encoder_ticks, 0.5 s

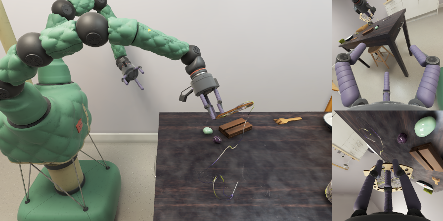R joints -12 55 10 57 -76 69 34, 760 -221 852, 36 -67 -65, -4 68 -73, 27. L joints 42 23 32 108 72 70 9, 432 185 780, 47 -88 -11, -88 -47 4, 102. Torso joints 57. Camera 591 -854 1293, -1 83 -55, 100 1 -1
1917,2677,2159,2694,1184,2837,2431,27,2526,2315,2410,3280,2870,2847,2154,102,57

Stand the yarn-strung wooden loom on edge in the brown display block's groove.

1891,2889,2139,2581,821,3016,2094,19,2526,2314,2410,3280,2870,2847,2154,102,56
